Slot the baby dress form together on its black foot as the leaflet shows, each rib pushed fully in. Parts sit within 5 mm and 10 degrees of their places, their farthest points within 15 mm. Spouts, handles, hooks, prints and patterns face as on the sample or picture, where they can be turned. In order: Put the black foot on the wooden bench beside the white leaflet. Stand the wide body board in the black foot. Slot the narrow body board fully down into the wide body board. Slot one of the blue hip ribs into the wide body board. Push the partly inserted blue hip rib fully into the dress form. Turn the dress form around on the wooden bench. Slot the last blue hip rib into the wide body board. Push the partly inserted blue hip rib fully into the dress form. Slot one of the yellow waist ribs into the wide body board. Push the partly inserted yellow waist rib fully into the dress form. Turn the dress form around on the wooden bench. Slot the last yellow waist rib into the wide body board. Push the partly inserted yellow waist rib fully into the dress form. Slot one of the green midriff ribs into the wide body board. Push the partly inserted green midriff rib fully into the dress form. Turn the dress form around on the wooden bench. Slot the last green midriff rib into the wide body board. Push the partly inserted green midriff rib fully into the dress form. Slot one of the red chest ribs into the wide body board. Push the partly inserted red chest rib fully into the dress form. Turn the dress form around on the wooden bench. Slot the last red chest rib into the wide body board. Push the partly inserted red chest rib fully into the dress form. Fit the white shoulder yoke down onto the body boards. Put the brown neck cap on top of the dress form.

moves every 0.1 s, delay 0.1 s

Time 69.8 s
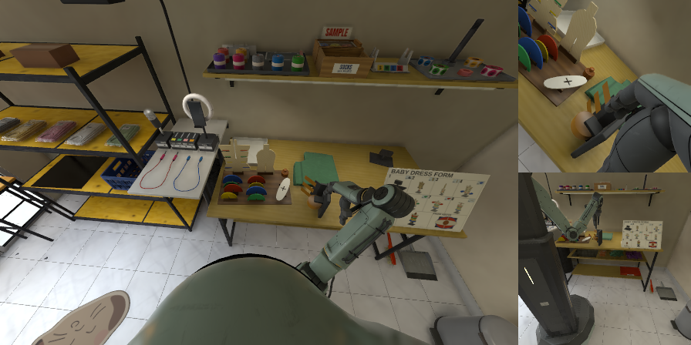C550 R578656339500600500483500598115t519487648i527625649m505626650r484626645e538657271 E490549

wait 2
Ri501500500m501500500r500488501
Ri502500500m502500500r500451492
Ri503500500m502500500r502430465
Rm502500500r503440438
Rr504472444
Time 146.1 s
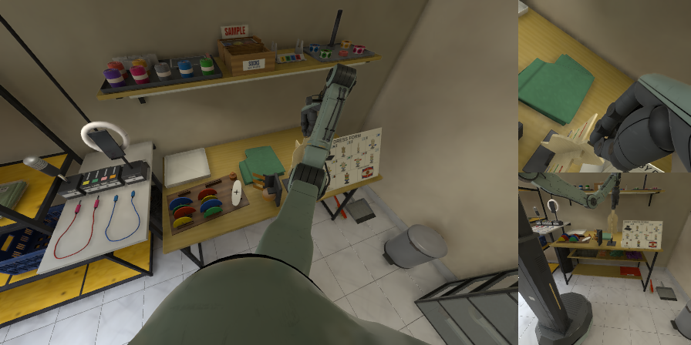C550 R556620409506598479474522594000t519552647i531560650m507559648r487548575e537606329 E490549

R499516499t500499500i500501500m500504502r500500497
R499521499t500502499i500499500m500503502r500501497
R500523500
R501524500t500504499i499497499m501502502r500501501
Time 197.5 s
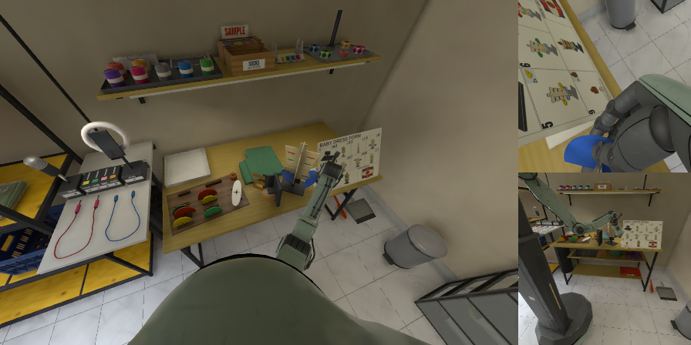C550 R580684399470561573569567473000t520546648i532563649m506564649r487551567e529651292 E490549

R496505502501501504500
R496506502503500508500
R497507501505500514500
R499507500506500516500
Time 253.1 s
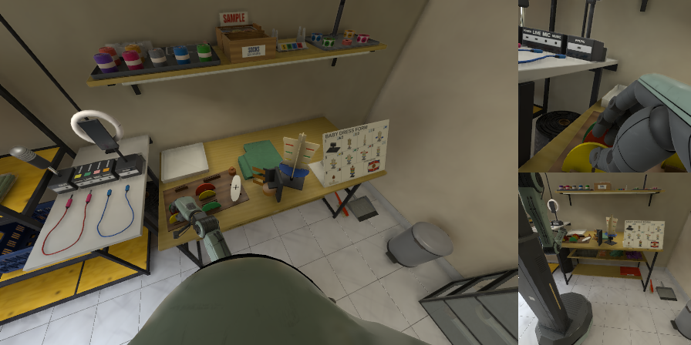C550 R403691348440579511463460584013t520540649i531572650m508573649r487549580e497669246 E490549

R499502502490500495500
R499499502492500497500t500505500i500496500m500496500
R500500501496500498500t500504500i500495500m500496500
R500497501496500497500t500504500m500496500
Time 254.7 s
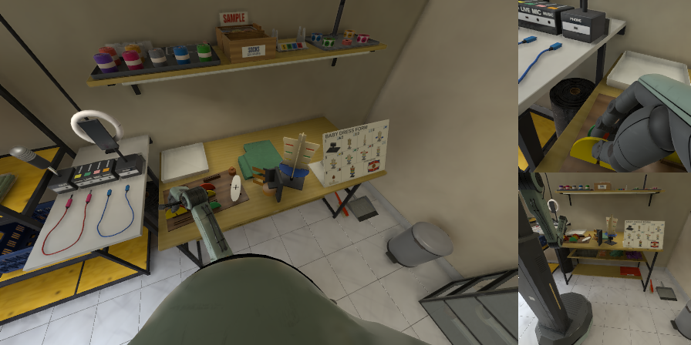C550 R402680348455588481459498591000t520548648i530565650m505565649r487550571e485665265 E490549

R506489502499502501500
R513478505498504502500
R524471509497507504500i497483493r500501498
R533468512496510505500
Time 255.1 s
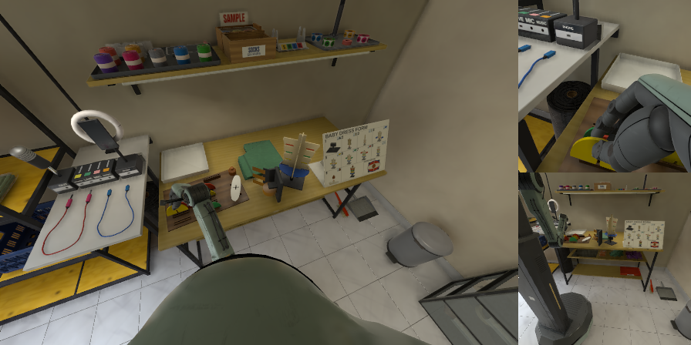C550 R408671351451585482465499594000t520548648i530565650m505565649r487551568e486665267 E490549

R539468513495512506500
R543470515495513506500
R545473515495513507500
R546474515495513507500
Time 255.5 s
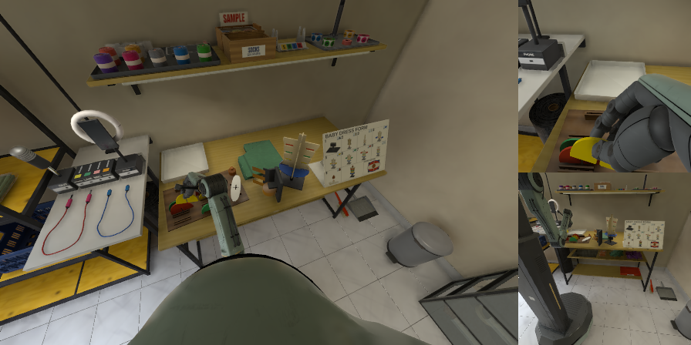C550 R426658357440579487483504599000t520548648i531565650m505565649r487551567e490665269 E490549

R546476515495514507500
R547477516495514506500
R548477515495514506500t503532485
R548477515496514507500
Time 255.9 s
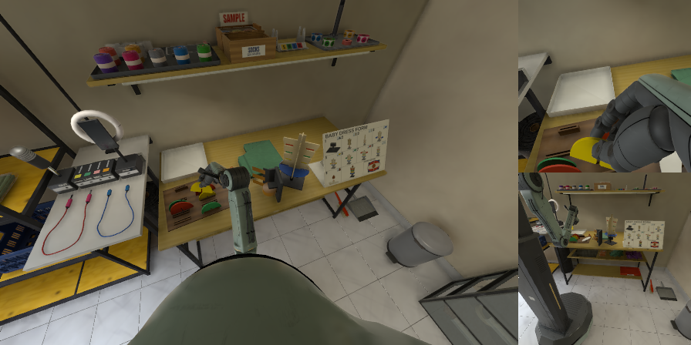C550 R446647364430571495504510599000t520548648i531565650m505565649r487551567e496664273 E490549

R548478515496514507500
R548479514495514507500
R548479514495514507500
R547479514496514507500
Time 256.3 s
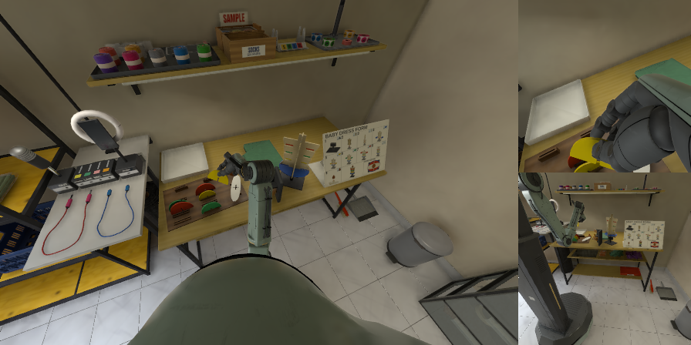C550 R467637371423563507523518596000t520548648i531565650m505565649r487551567e502662279 E490549

R548479514496514507500i495482492
R548480513496515507500
R548480513496515507500
R548480513496514507500
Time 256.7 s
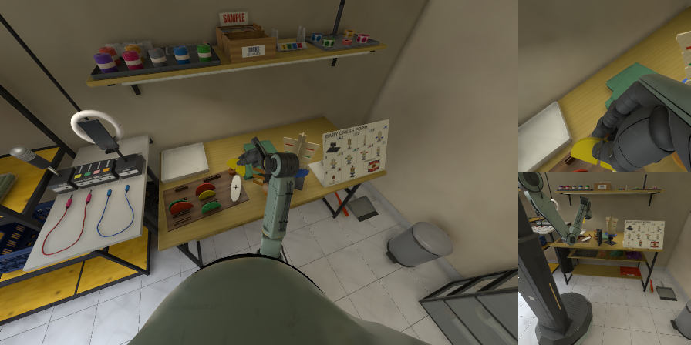C550 R488627377419555521541527587000t519548648i528566650m505565649r487551567e510659285 E490549

R548480512496514507500
R547480512496514507500
R547481512496514507500t503531486
R548481512496515507500
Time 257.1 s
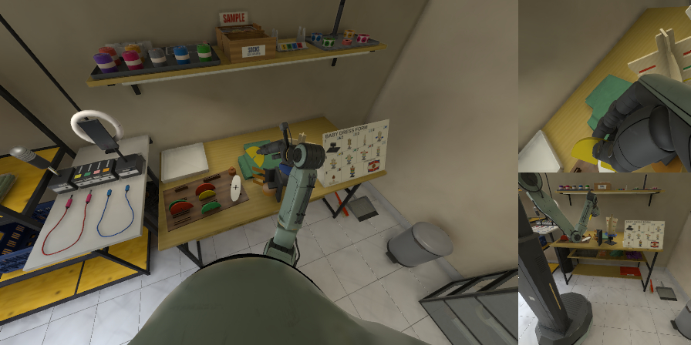C550 R509618383419547535554538575000t519548648i528566650m505565649r487551567e520653292 E490549

R549481511495515507500
R548482511495515507500
R548483511495515507500
R548484511495515507500
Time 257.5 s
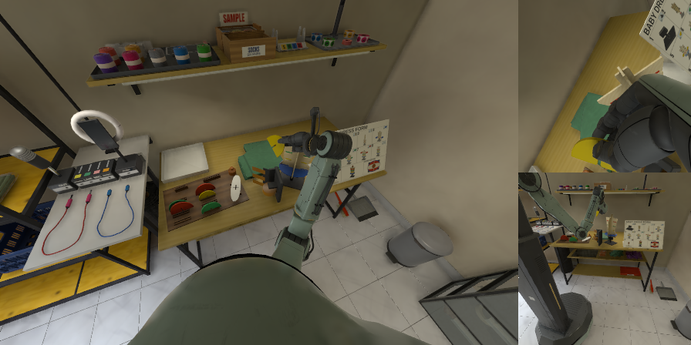C550 R531610389423541549564550558000t519548648i528566650m505565649r487551567e531646298 E490549

R549485511495516507500
R549488511495516507500t502531486
R548492510494516507500
R546496510493516507500
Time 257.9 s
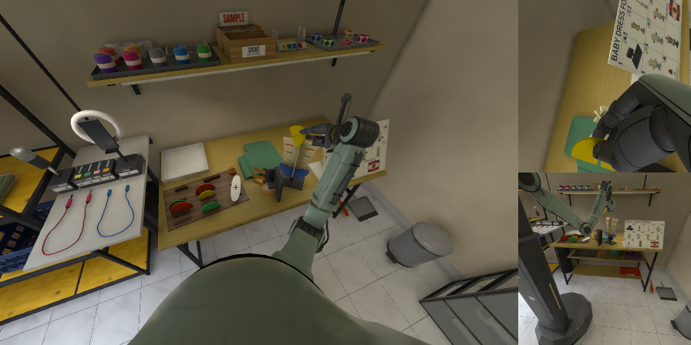C550 R553605394432538563569562537000t518548648i528566650m505565649r487551567e541637303 E490549

R543503510492516506500
R539511509491516505500
R535521508489515504500
R529531507488514503500
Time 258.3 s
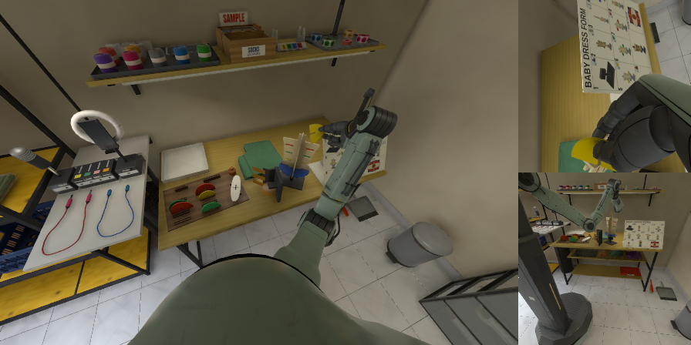C550 R571609398444542572569571512000t518548648i528566650m505565649r487551567e546631306 E490549

R520542506488512502500
R512549506488510500500
R506553505489508499500
R502554503490506499500
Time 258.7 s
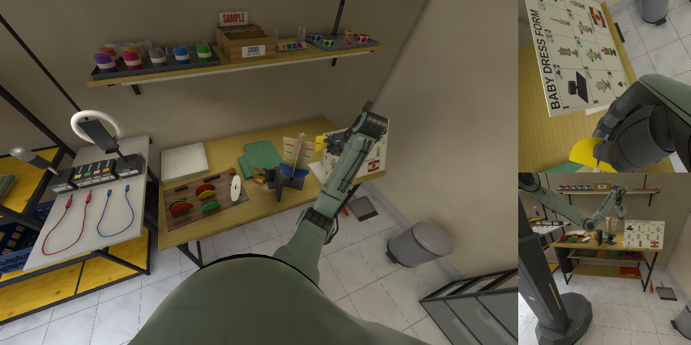C550 R579629401454553571568573489000t519548648i528568651m505566650r487551567e544633306 E490549

R497556503490505499500t500530486i498478490
R492564504489504498500t502538483i499481492
R489546508492503497500t505527487m501493496
R490530502495502498500t505528487i500485494
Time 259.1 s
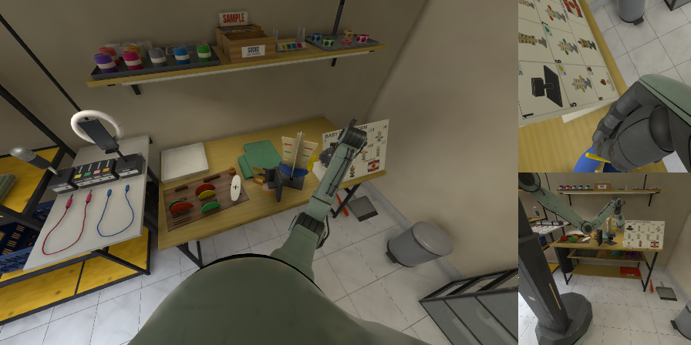C550 R577652401459562567567570476000t520553647i529563649m506558646r487551567e537638303 E490549

R494512498498501499500
R498504497
R501501500m500492496
Rt503527487
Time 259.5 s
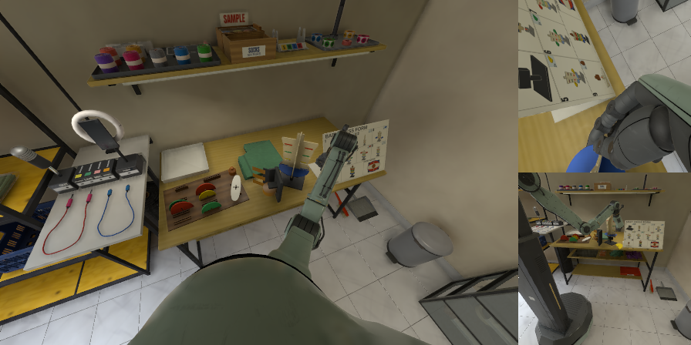C549 R576655402460564566568569474000t521554647i532563649m507558646r487551567e536639304 E490549

Rt502521491i496488495m500495498r499501498
Rt500513494i497492497m499498499r500501497
R499498499t499505497i499495499m499501501r500501497
Rt498498500i500499500m499505503r500501498
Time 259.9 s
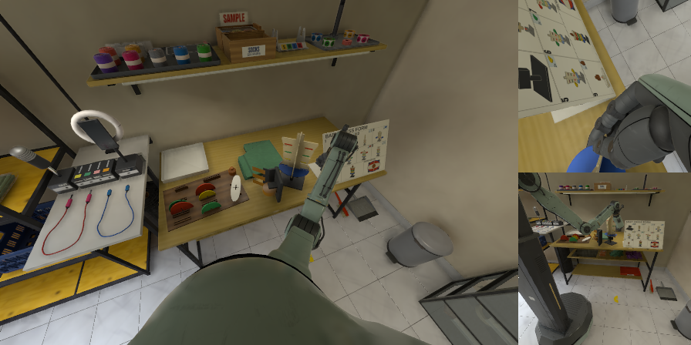C549 R576655402460564566568569474000t521553647i531564650m507559647r486552565e536639304 E490549

R500499500t498497500r500500502
Rr500499505
Rr500498506
Rt500506498i499497499m500498499r500498506
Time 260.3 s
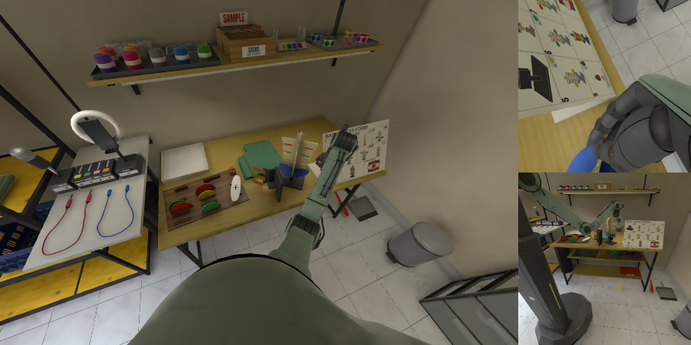C550 R576655401460564566568569474000t519550647i531563650m507564650r486551569e536639304 E490549

Rt502519492i498491496m500492495
Rt504529486i497486493m499486492r500500501
Rt502520491i498490496m500491495r500501497
Rt501510496i498495498m501496498
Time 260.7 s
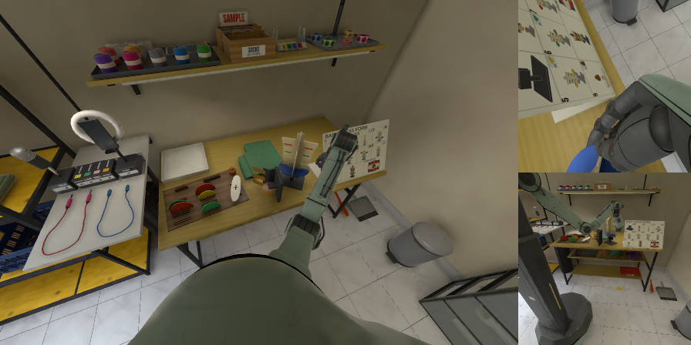C550 R576655401460564566568569474000t519558644i532561649m504559647r486550571e536639304 E490549

R501500499t500499500i498499500m503502501r500501497
R508500495501500502500t499493502i499501501m501504502r500501497
R516501491502499504500t499493502i500501501m500504502r500501499
R522501486503498506500r500499502
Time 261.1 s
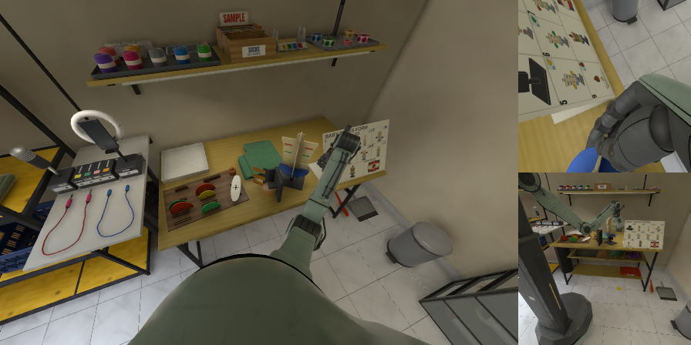C550 R580655399458562566566571476000t520555645i532564651m507561648r486552567e539639302 E490549

R525500483504498507500t499495501r500499504
R522500484504499507500r500499504
R516500487503499506500t501511496i499494497m500495497r500499503
R508500492t503523490i497488494m500489494r500499501
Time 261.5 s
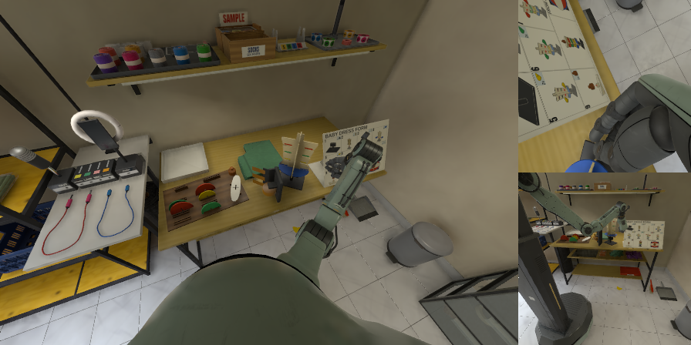C550 R588655393450553568559579481000t519551646i532563650m506564649r486550572e546639298 E490549

R503499497t504528487i496485493m499486493r500500498
Rt503519492i497490496m500491496r500501497
Rt501509496i498494498m501496498r500501497
Rt500497501i498498500m503503502r500501497
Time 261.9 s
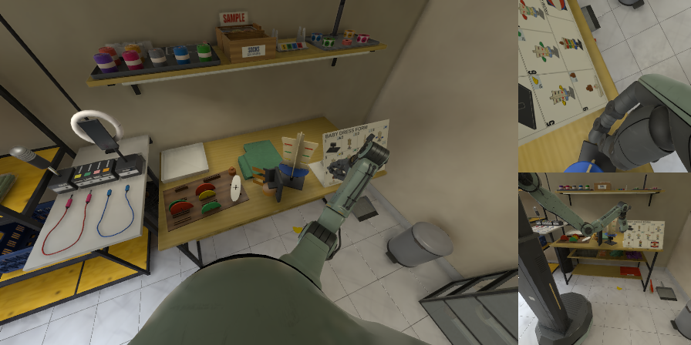C550 R589654392450553568558579481000t520561643i533562650m505558647r486551569e546639297 E490549

Rt498490503i499501501m502506503r500501497
R500501501t498490503i499501501m501506503r500501498
Ri500501500r500500502
Rt498491502r500499504
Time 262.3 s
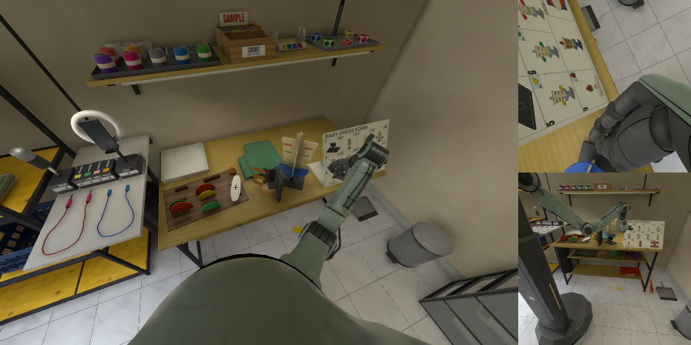C550 R589655393450553568558579481000t521558644i533565651m507559648r486552567e546639297 E490549

Rm499506502r500498504
R500500500r500499503
Rr500499502
Rt500503499i499497499m500498499r500500502 B500500499
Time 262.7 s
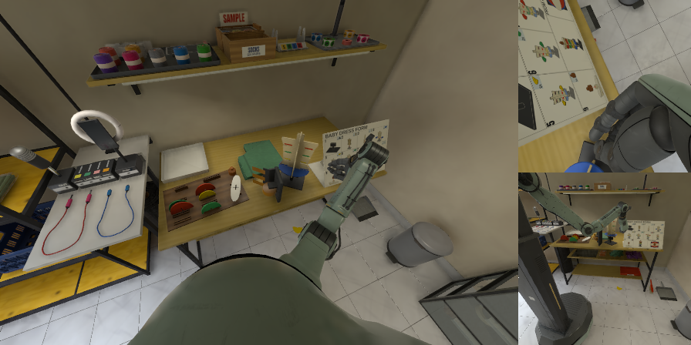C550 R589655393450553568558579481000t519550646i533565651m506565650r486550572e546639297 E490549

Rt500492502i500499501m501499501r500498508 B501500494
Rt500494502i500499500m501498501 B502500487
Ri499499500m501499501 B503500479
R501500500t500499501m501499500 B504500472
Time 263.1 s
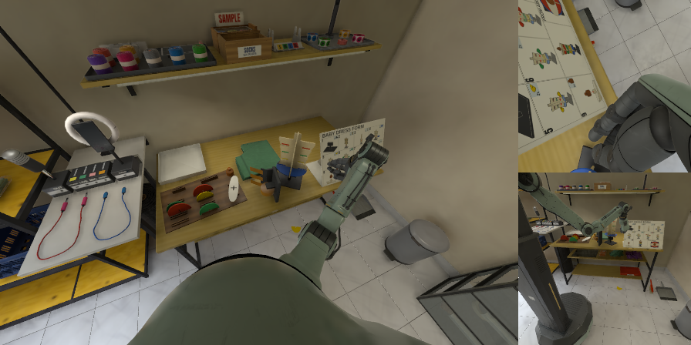C550 R589655393450553568558579481000t519544647i531560650m507563651r486548579e546639297 E490549

R501500499t500501501 B505500465
B506500459
Rt501503501i501504501 B507500454
R501500500t501504500m501499499 B507500450
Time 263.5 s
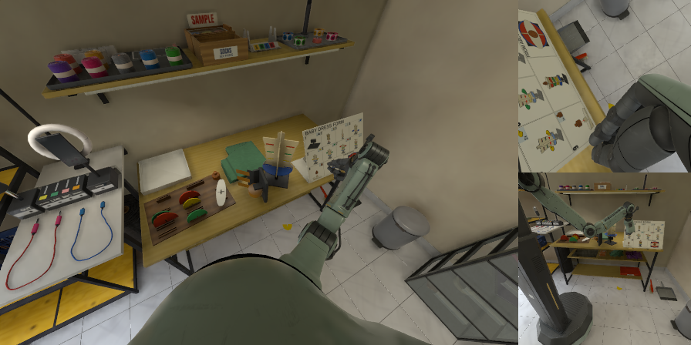C550 R589655392450553568558579481000t519545649i530558650m508563651r486548580e545639298 E490549

Rt501505500 B508500445
Rt501508498i500500499m500495498r500501499 B508500441
Rt501504499i500502500m500498499r500500496 B509499437
Rt501502499i500502500 B509499435
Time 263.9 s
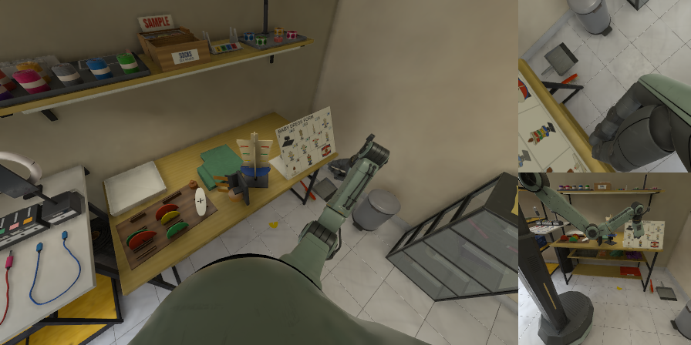C550 R590655392450553568558579481000t519547649i530558649m508561649r486548578e547638297 E490549

Rr500500498 B510499434
Rt501503499 B510499433
R500500499t501504499i501502500r500501499 B510499432
B509499433
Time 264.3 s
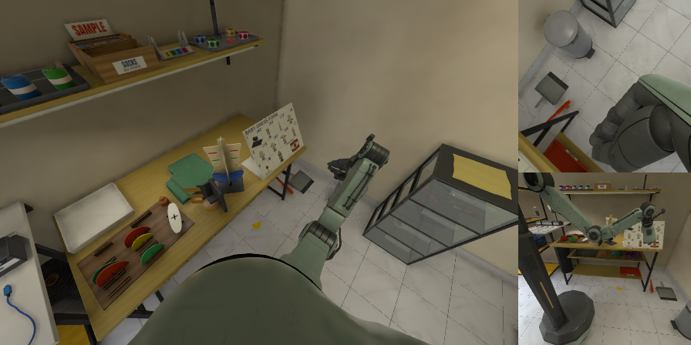C550 R590655392450553568558579481000t519546649i530558649m508561649r486549576e547638297 E490549

Rr500501498 B509499435
Ri500502500 B509499437
Ri500502500 B509499439
R499500501i500502500 B508499443
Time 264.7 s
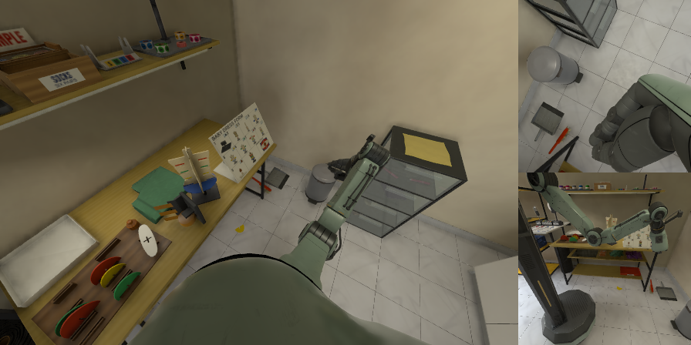C550 R590655392450553568558579481000t519547649i530558649m508561649r486550574e547639297 E490549

Ri501502500 B507499447
B507499452
B506499457
B505499464
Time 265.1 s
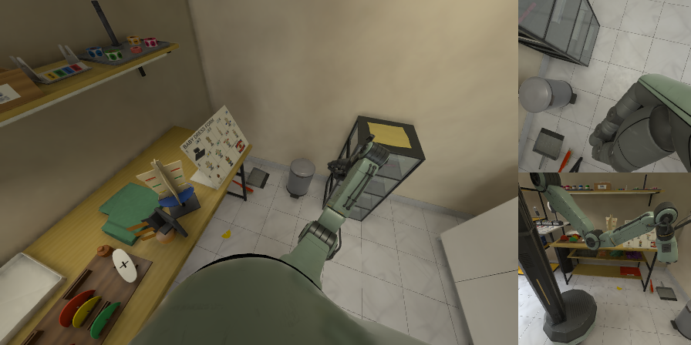C550 R590655392450553568558579481000t519547649i530558649m508561649r486550574e546638297 E490549

Ri501503501 B504499470
R499500500 B503500476
Rt501503499i501503500 B502500483
R498499501i500502500 B501500489
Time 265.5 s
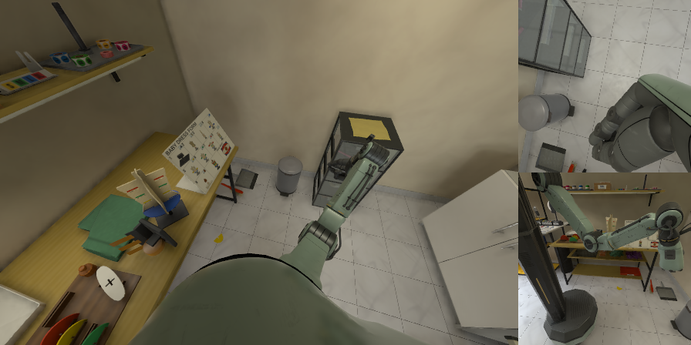C550 R589655392450553568558579481000t519547649i531559650m508561649r486550574e546639297 E490549

B502500496
R499500500t501503499i500502500 B509500499
B522500500
Rr500500499 B535500502
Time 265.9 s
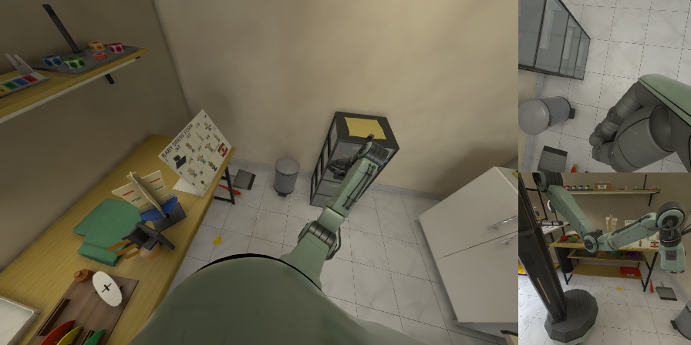C549 R589654393450553569558579482000t519547649i530558649m508561649r486550574e546639299 E490549

B545500503
B550500503
B552500503
B549500502
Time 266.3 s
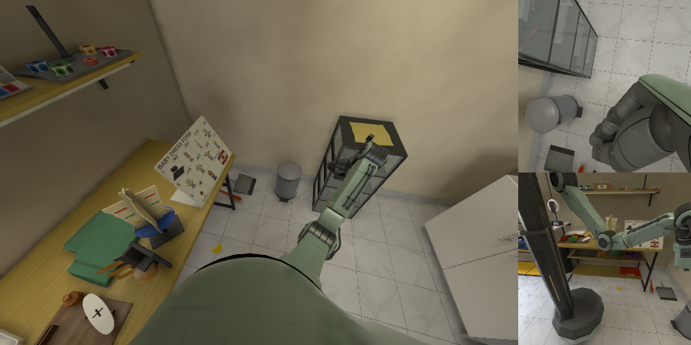C550 R589655392450553568558579481000t519547648i530558649m508561649r486550573e546639297 E490549

Ri501503500 B543500501
B533500501
B521500501
hold
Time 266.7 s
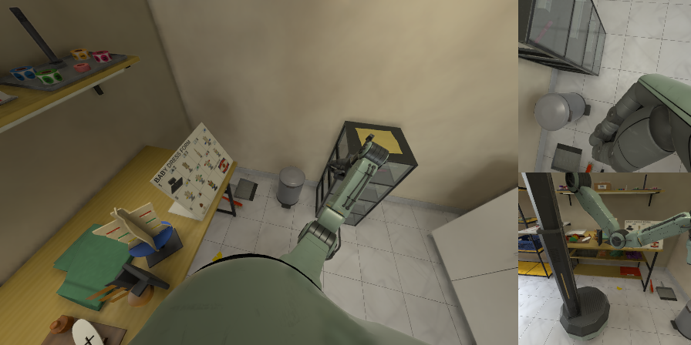C550 R589655392450553568558579481000t519547648i530558649m508561649r486550573e547638296 E490549

hold
hold
Rt500503499
hold
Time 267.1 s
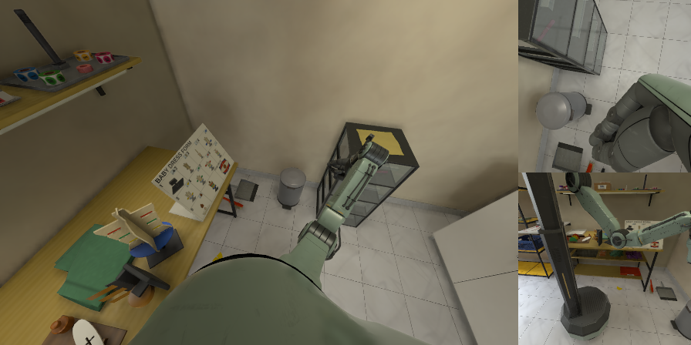C549 R589655393450553569558579481000t519547648i530558649m508561649r486550573e546639298 E490549

hold
hold
hold
hold
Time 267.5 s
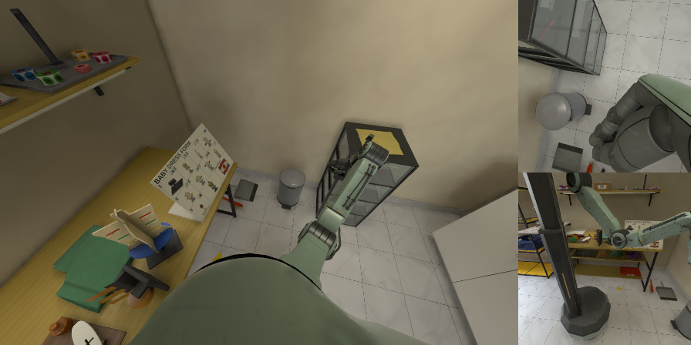C549 R589655393450553568558579481000t518547648i530558649m508561649r486550573e546639298 E490549

hold
Rt501503499
R500502500
R500505499e500505500
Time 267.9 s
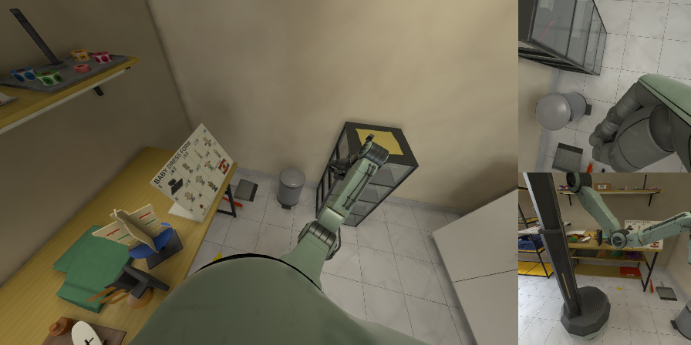C550 R589655393450553568558579481000t518547648i530558649m508561649r486550573e546639297 E490549

R500508500e500509500
R500511500e500512500
R500514500e500515500
R500518500e500518500
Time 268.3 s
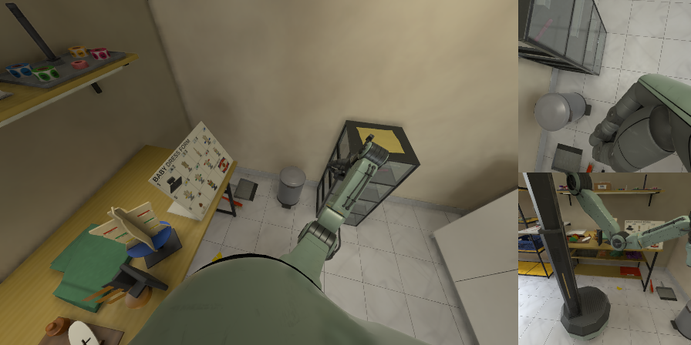C550 R589655392450553568558579481000t519547648i530558649m508561649r486550573e546639297 E490549

R500520500e500520500
R499522500e499521500
R499525500e499522499
R500524500e499522499
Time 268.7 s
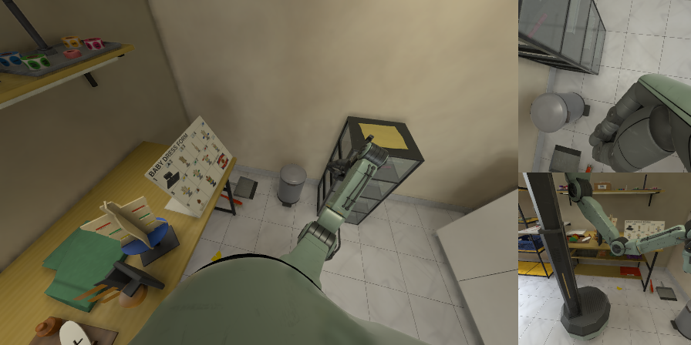C550 R589656393450553568558579481000t519547648i530558649m508561649r486550573e546639297 E490549

R500521500e500521500
R500520500e500521500
R500520500e500521500
R500520500e500521500
